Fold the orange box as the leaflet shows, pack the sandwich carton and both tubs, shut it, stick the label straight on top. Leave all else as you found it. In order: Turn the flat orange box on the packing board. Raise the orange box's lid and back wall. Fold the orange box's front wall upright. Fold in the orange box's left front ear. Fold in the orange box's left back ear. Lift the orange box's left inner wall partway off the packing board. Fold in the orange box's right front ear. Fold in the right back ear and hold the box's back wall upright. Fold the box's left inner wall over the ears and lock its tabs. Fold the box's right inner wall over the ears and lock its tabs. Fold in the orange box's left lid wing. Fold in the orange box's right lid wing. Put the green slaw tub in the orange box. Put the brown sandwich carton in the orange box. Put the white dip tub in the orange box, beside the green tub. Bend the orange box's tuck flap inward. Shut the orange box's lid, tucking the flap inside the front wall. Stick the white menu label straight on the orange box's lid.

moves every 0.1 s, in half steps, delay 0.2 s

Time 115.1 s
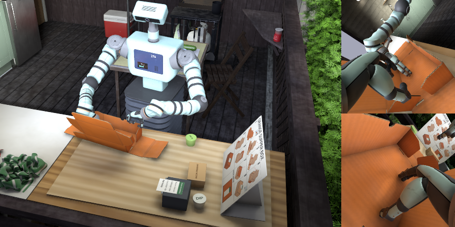C534 R425805646502600498597497477081t513494602i518589604m504590605e394765721 L462776640481598508591520463022t514485590i513436592m505464563e547757665

hold
hold
L508500497
Rm501502501 L542500482
Rt501500500 L580500467
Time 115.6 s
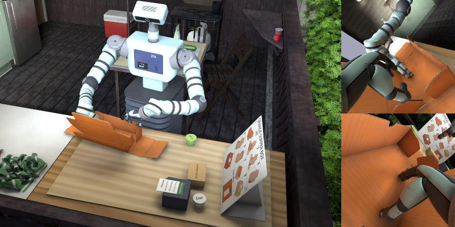C534 R425804646503600498597497477081t513494602i518589604m503590605e394765721 L462776640480598508590521463022t514485590i513436592m505464563e547757665

L597500461
L596494460
L589470462
L576448468
L545460483
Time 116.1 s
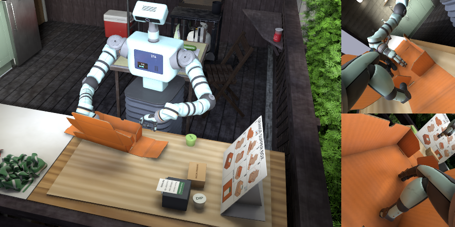C534 R425804646503600498597497477081t513494602i518589604m504590605e394765721 L484775631480598508590521463022t514485590i513436592m505464563e559755667

Rt502500500
L499498498
hold
hold
hold
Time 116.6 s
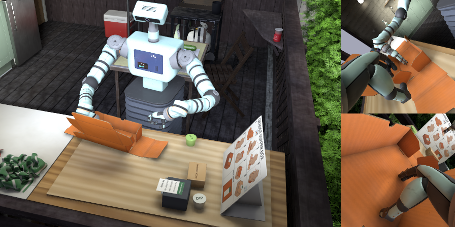C534 R425805646503600498597497477081t513494602i518589604m503590605e394765721 L492769627480598508590521463022t514485590i513436592m505464563e564749667

hold
hold
hold
hold
Rm500503501
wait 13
L515538495498500494500
L530580488497500491500
Rt503500501 L535594484496500489500
L534594487494500489500
L528594491494500489500
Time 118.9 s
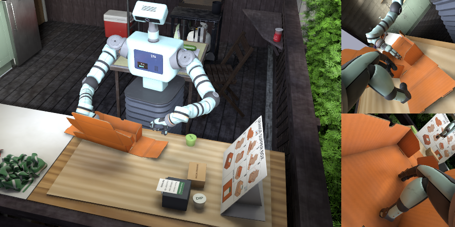C534 R425804646503600498597497478081t513494602i518589604m503590605e394765721 L497783625486599506591515463022t514485590i513436592m505464563e565754669

L522592491497500491500
L509582495498500494500
L494568502
L480538509
Rm501504500 L469510515499500503500
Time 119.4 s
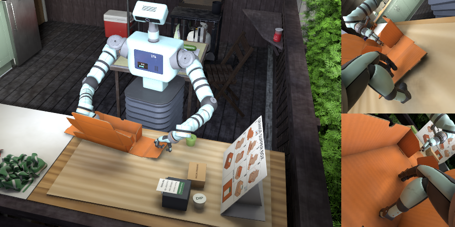C534 R425804646503600498597497478081t514494603i518589604m503589605e394765721 L502805623492600504592509462022t514485590i513436592m505464563e563762672

L465496516503500508500t499501500i500499500
L466490513507500515500
L465480514511500526500
L463468514513500534500t499493498
Rm500509500 L457444516513500534500t498490497
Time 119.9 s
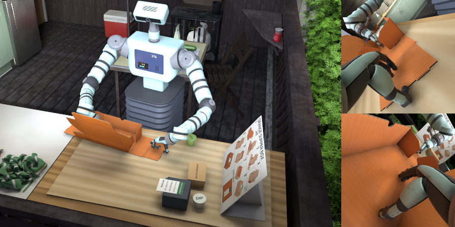C534 R426804646502600498597497478081t515493603i518589604m504587605e394765721 L496807626484599506591517463030t514492593i513436591m505464563e560765673

Rm499513500 L453428518511502528500t497488495
Rt500501500m499517500 L447430520506502511500t497487495
Rm499517499 L446442520497500492500t499493497
Rt499499500m498516499 L448446522492500484500t501501501
Rm498515498 L446452522494500481500
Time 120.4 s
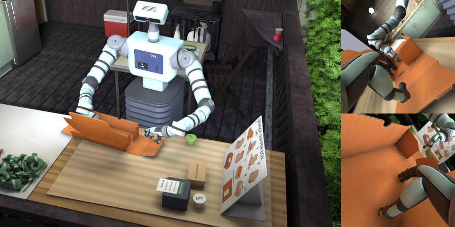C534 R425804647503600498597497477079t516495603i518589604m504585606e393765721 L485791630467594513586535464020t513483589i513436591m505464563e559766673

Rt499499500 L442458523495500485500t500503501
Rm499501500 L437464525496500489500
Rm499498501 L431472527t499501500
Rt498501500m500496501 L435482526
Rm500494501 L461490515
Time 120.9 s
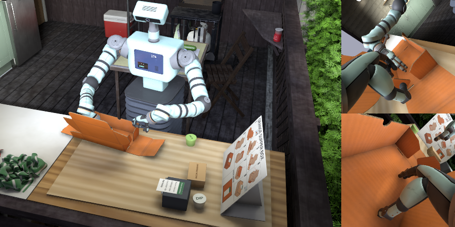C534 R426805647500600499597499478081t516493603i518589604m503600604e394765721 L467780638481598508591520463023t514485590i513436591m505464563e551758666

Rm500492502
Rm500490502
Rt497502500m500488503 L500498500
Rm500487503
Rm500485503 L504498499
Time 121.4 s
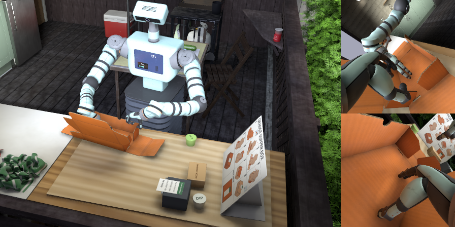C534 R426805646500600499597500478081t516492602i518589604m503599603e394765721 L463779640481598508591521463023t513485590i513436591m505464563e548758665

Rt496502500m500483503 L539492483
Ri501500499m500482503 L576486468
Rt496502500i501499500m501482504 L593488463
Ri500498500m501482504 L594488460
Rt496503500i500497501m501481504 L585466463
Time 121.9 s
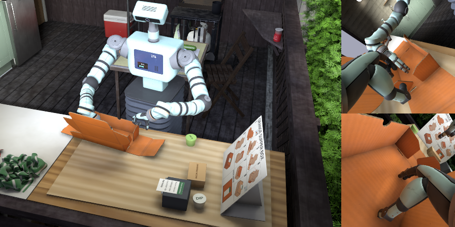C534 R426805646501600499597499477081t515491602i518588604m503595603e394765721 L477777634480598508591521463023t513485590i513436591m505464563e557755666

Rt496503500i500495501m501480503 L570448470
Ri500499501m501480503 L539462483
Rt495503501m501479504 L511486494
Ri500501500m501479503 L498496501499500498500
Ri500502499m501479503 L496498501
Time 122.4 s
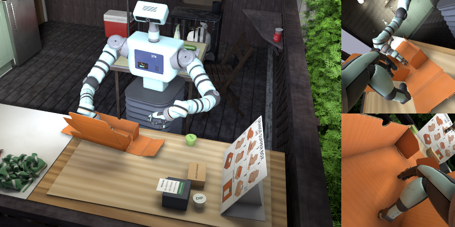C534 R426805646502600499597498477081t514491602i518586605m503593604e394765721 L492769627480598508590521463023t513485590i513436591m505464563e564749667

Rt496504500i500501499m501478502
Ri500502500
Ri500502500m501478502
Rt496503500m501477502 L494498500
hold
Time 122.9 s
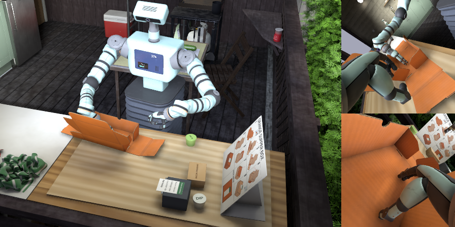C534 R426805646502600499597497477081t513492602i518588604m503592605e394765721 L492769628481598508591521463023t513485590i513436591m505464563e564749667

hold
Ri500502499m501478502
hold
hold
Rt498502500m500478502
hold
hold
hold
hold
Rm501478502
Rt499502501
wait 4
Rt499502500
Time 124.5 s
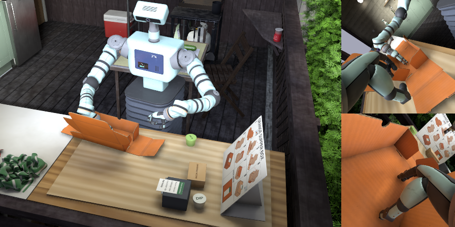C534 R427804646503600498597497478081t512492603i518586605m504589605e394765721 L492769627481598508591521463023t513485590i513436591m505464563e564749667

hold
Rt500502500
Rm500479502
hold
hold
Rm500480502
hold
hold
hold
Rt501502500
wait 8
Rm501480502
hold
hold
Rt501502500m500481502
L496498501
hold
hold
hold
Rt502502501
hold
hold
hold
hold
Rt502501500
hold
Rm500482502
hold
hold
hold
hold
hold
hold
Lt500501503i500497504m500500503
Lt501508510i500489511m499498517
Lt501517513i502481512m498481535
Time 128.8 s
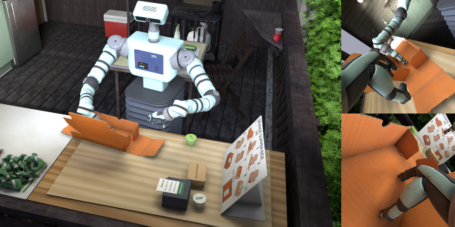C534 R426805646503600498598497478081t513492602i518588605m504589605e394765721 L492769627481598508591521463023t513485590i513436592m505464563e564749667

Rm500483502 Lt501522509i503480507m498453537
Lt500517503i504488502m499455523
Lt499509500i503495500m500470508
Lm500484500
Lt499501500
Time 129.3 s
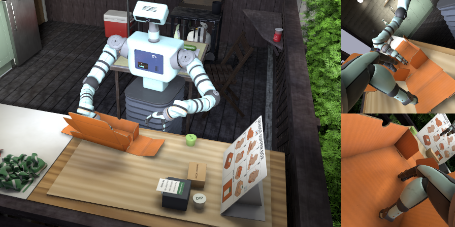C534 R426805646503600498598497478081t513492602i518588605m504589605e394765721 L492769627481598508591521463081t514509603i517411604m503418606e564749667

hold
hold
hold
L503506495508484504500
L509512489515468508500
Rt503501501 L512514485519462506500
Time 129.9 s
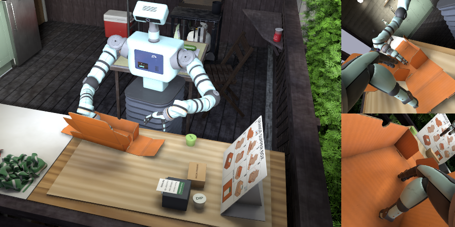C534 R426805646503600498598497478081t513492602i518588605m504589605e394765721 L492769627481598508591521463081t513511603i518411604m503410605e564749667

L511514488519460506500
Rt503501500 L511516488517460507500
L511516488518462509500
Rm500484502 L511514488518462509500
L510514486517462507500
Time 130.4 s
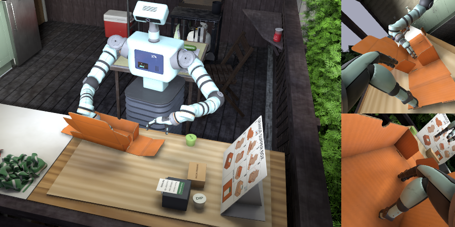C534 R427805646503600498598497478081t514492602i518588605m504589605e394765721 L495774624469594516595531504081t513511603i518411604m503410605e573754673

Rm500484502 L511516488519462506500
L511514488520462508500
L511514488518460509500
Rm500485502 L511516488517460507500
L509516491517462507500
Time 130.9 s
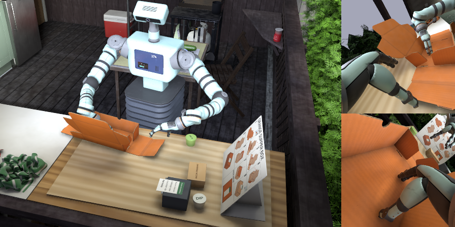C534 R426805646503600498598497478081t514492602i518588605m504589605e394765721 L499778620456588519584533544081t513511603i518411604m503410605e580757680

L509514491517462507500
L511514490517462507500
L511516490518462509500
L511514488518462509500
L509514489519462506500
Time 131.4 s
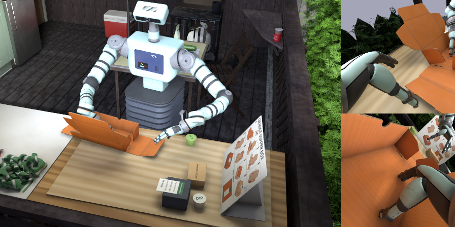C534 R426805646503600498598497478081t514492602i518588605m503589605e394765721 L502782617445582515562528573081t513511603i518411604m503410605e585757684

L509516491519462506500
L508520491518460509500
L508524491518460509500e506508511
L506528492516462511500
L499546496512466517500
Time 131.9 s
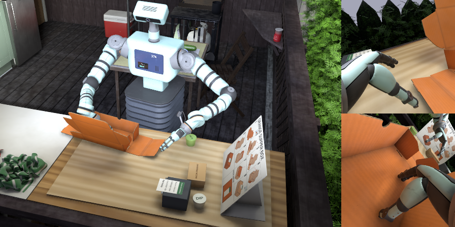C534 R426805646503600498598497478081t514492602i518588605m504589605e394765721 L505788613434575505525516596081t513511603i518411604m503410605e590755687

L492562501508472518500
Rm500486502 L489562504501484516500
L484550508496492514500
L469528515497498509500
L456506519
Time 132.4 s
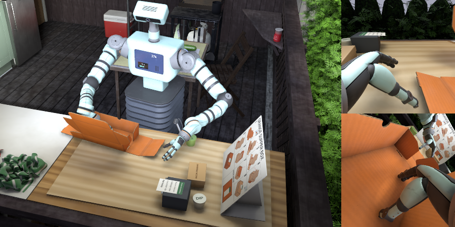C534 R426805646503600498598497478081t514492602i518588605m504589605e394765721 L504802613423563494500510600081t513511603i518411604m503410605e585771695

L455482517499500504500
L463466515499500511500
L469458515500502513500
L473460515502502512500
L482474510501500508500
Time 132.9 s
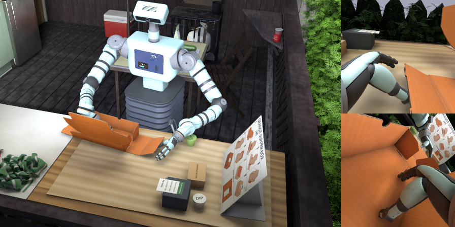C534 R426805646503600498598497478081t514492602i518588605m504590605e394765721 L495800617419558493499511599081t513511603i518411604m503410605e580778697

Rm499486502 L491490505
hold
hold
Lt502501500
hold
L495494504501502502500
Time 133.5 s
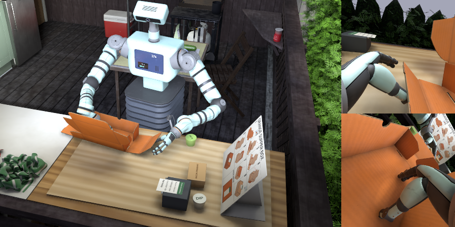C534 R426805646503600498598497478081t514492602i518588605m503590605e394765721 L492795619415553494499510599081t512510603i518411604m503410605e579779697

L483482512505504509500t502502500
L473470521509504514500
L469464527507506515500
L467464528503510516500t503502500
L465468527503512514500
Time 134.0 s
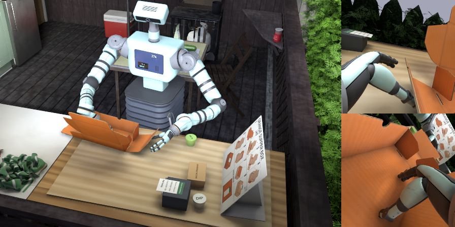C534 R426805646503600498598497478081t514492602i518588605m503589605e394765721 L488790622412547498501506600081t512510603i518411604m503410605e580778697

L460470526502516512500
L458472527501520508500
Rm500487502 L458476527502520506500
L456478525501520502500
L453480524499520498500
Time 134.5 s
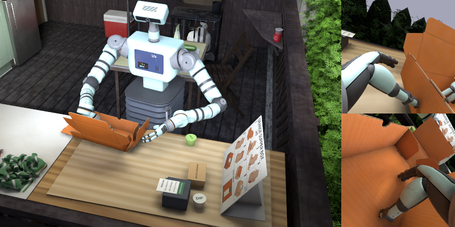C534 R426805646503600498598497478081t514492602i518588605m503589605e394765721 L478782630408537512515505599081t514511603i518411604m503410605e580775693

L454484521499516498500
L460488518499512498500
L475492513t500501500
Rm500487503 L491496505499502498500t499500500
hold
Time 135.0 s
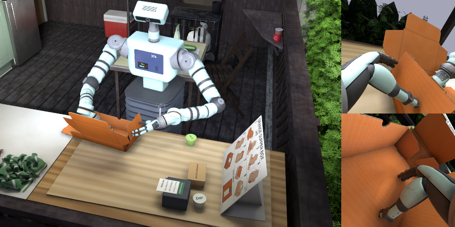C534 R426805646503600499598497478081t514493602i518588605m504590605e394765721 L468778635411537525529506595081t514511603i518411604m503410605e576770685

hold
hold
L503500497499498498500
L534506487498494494500
L562512477498492488500
L573514473496492480500
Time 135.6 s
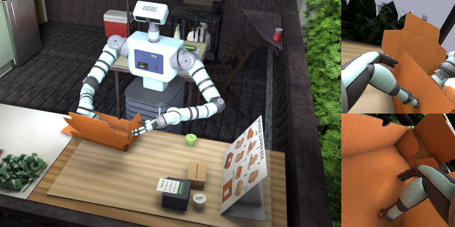C534 R426805646503600498598497478081t514493602i518588605m504590605e394765721 L469778635411539525529505596081t514511603i518411604m503410605e578769685

L573514472492494475500t499499500
L566510472491502472500
Rm499486502 L561502473492510469500
L549492477490516470500
L534484482489522472500t500501500
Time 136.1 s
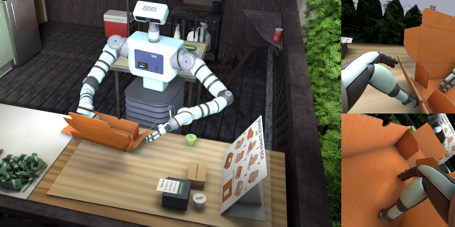C534 R426805646503600498598497478081t514493602i518588605m504590605e394765721 L489783627421558519528506596081t512510603i518411604m503410605e588754686

L518476490490524476500
L507470496489526478500
Rm500487502 L500466500489528478500
L494464502489528478500
L492464503489526478500
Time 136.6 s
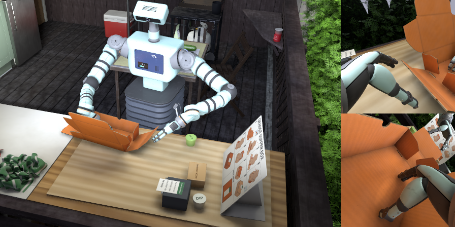C534 R426805646503600498598497478081t514493602i518588605m503590605e394765721 L497778624442577527549507587081t512511603i518411604m503410605e587746682

L494466502489524480500
L496478501494514489500
hold
hold
L496498499500500500500
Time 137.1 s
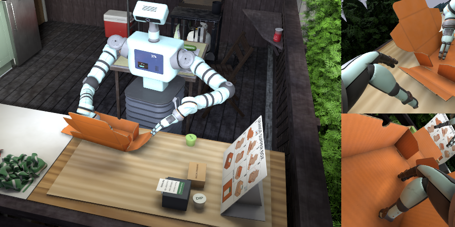C534 R426805646503600498598497478081t514493602i518588605m503590605e394765721 L497771625459586530566505575081t512511603i518411604m503410605e584742678

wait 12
Rt501501501
hold
hold
hold
hold
hold
hold
hold
Rm500488502
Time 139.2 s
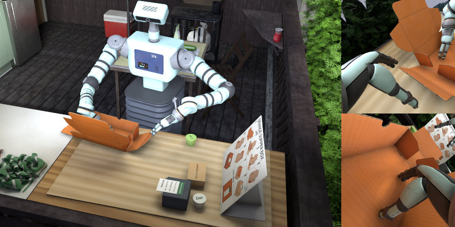C534 R426804646502600499598497478081t514493603i518588605m503590605e394765721 L497771625459586530566505575081t512511603i518411604m503410605e584742677

Rt501501500
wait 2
R492476503510516499500t499512503i500495501m500491501 L475494515492514496500
R491432503518532492500t499516502i500490500m500488500 L453490528485528494500
R491404503519538487500t499516501i500490500m500490499 L444486534485532494500
R489406512519540487500t499509500i500493499m500489499 L447484537486534496500
R478424528518538485500t499500500i500492500m500493500 L449486536486534496500
R462446544518538485500t500499500i500496500m500495500 L448490534485532494500
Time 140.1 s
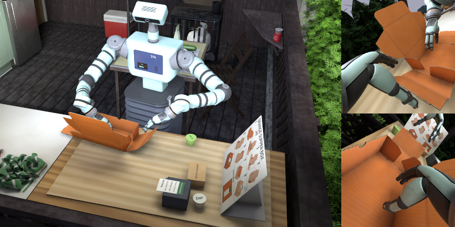C534 R424790647510599509590495456055t513509605i518576606m503576605e389761721 L487770629468590529579509560081t512511603i518411604m503410605e580743674

R444468559518538484500t500500499i500496500m500496500 L442494530485532494500
R432484569518538484500t500502500i500497500 L441498526485532494500
R428490575518538484500t500506500i500496500m500497500 L440502522485532494500
R428492576518536484500t501521497i500486498m500492499 L442504521486532496500
R433494577518536484500t500504500i500498500m500499500 L444508521484532497500
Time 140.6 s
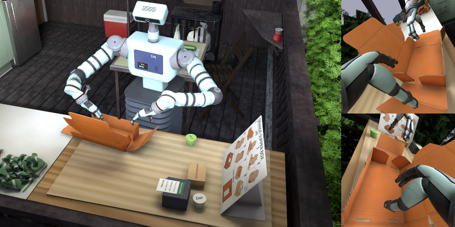C534 R412780661529594518566494425046t513510604i518569606m503568605e373761735 L473769637482595524595510531081t512511603i518411604m503410605e568745667

R441496575515536480500t500494500i500503500m500502500 L446514520484532495500
R453502566511536477500 L447518520485532494500
R465510560506534475500e490526592 L451522518486532496500
R476516554503532472500m500501500e502536590 L454528520486532496500
R484518552500532468500e513538589 L456532521484532495500
